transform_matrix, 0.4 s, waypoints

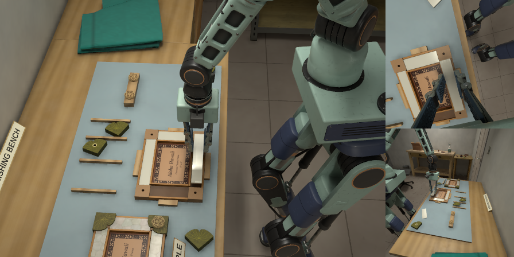R 372 66 66, -1 -8 -100, -99 16 0, 26. Base. Camera 457 893 1037, -6 -67 -74, -100 10 -1
matrix: -0.157 -0.988 -0.013 0.372 -0.985 0.157 -0.077 0.066 0.078 0.001 -0.997 0.066; gripper: 0.026
base: 0.000 0.000 0.000

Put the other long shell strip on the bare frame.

matrix: -0.157 -0.987 -0.017 0.372 -0.985 0.158 -0.070 0.066 0.071 0.005 -0.997 0.060; gripper: 0.019
